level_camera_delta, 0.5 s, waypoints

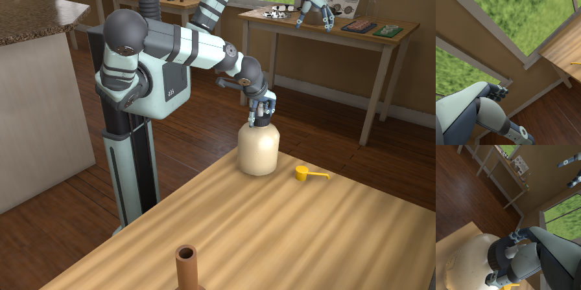R 121 473 889, 0 100 1, 64 -1 77, 71, tips 13 -2 104, 20 81 105, 5 81 105, -8 33 55. L 305 275 1141, 0 100 0, -90 0 43, 81, tips 13 10 103, 18 -89 104, 3 -89 105, -11 -90 102. Base. Camera 641, 0 54 84, 100 0 0

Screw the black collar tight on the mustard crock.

R501501501500375499499t500500500i500501500m500500500r500500499 L501500501 B500500500
